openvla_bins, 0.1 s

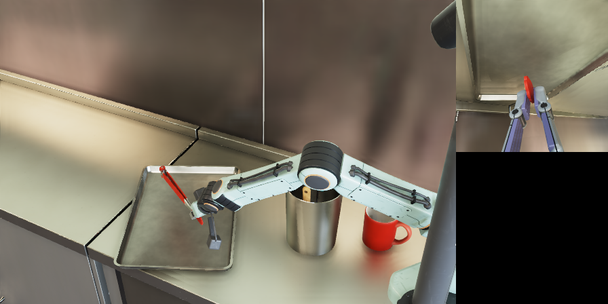R -70 141 1287, -23 27 93, -88 35 -32, 6. Camera 975, -4 -81 -58

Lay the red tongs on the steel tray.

120 137 136 132 128 134 0
